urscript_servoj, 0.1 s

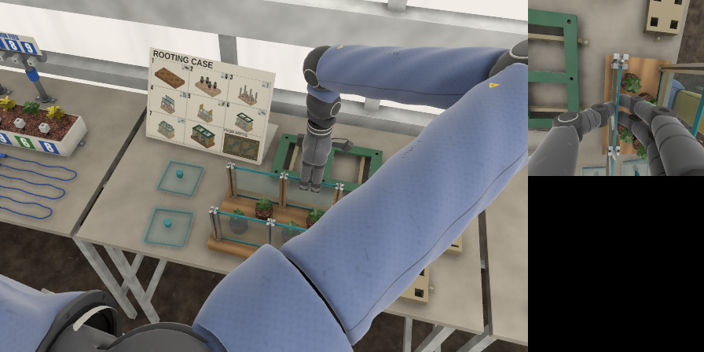R joints 101 38 -125 100 -63 8 -31, 741 -265 179, -9 0 -100, -100 -3 9, 0, tips 0 -10 176, 15 10 178, -15 10 178. Torso joints 914. Base. Camera 31 -343 1111, 59 17 -79, 27 -96 -1
servoj([1.7613, 0.6555, -2.1835, 1.7452, -1.1021, 0.1417, -0.5493])
rq_move(255)
set_thumb([0.000, -0.010, 0.176])
set_index([0.015, 0.010, 0.178])
set_middle([-0.015, 0.010, 0.178])
set_torso([0.914])
set_base([0.000, 0.000, 0.0000])

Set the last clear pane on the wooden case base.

servoj([1.7563, 0.6564, -2.1839, 1.7446, -1.0981, 0.1365, -0.5501])
set_thumb([0.000, -0.011, 0.176])
set_index([0.015, 0.011, 0.178])
set_middle([-0.015, 0.011, 0.178])
set_base([0.000, 0.000, -0.0001])
